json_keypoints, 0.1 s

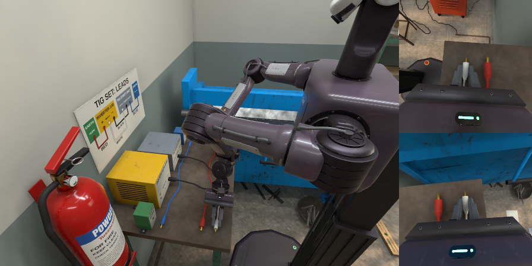R 425 -317 17, 13 -56 -82, -97 -23 0, 13. L 314 169 18, -12 56 -82, 98 22 0, 13. Base. Camera 182 604 756, 34 -75 -57, -91 -41 -1
{"right": {"points": [409.4, -249.4, 115.2, 441.4, -312.9, 17.1, 409.0, -320.5, 17.1]}, "left": {"points": [328.4, 101.1, 116.1, 329.8, 172.4, 18.2, 297.4, 165.2, 18.1]}, "base": [0.0, 0.0, 0.000]}

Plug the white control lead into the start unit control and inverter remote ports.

{"right": {"points": [409.2, -249.5, 131.5, 439.0, -312.2, 33.1, 419.9, -318.0, 33.0]}, "left": {"points": [328.2, 102.0, 132.5, 327.6, 171.9, 34.5, 307.7, 168.8, 34.4]}, "base": [0.1, -0.1, 0.000]}
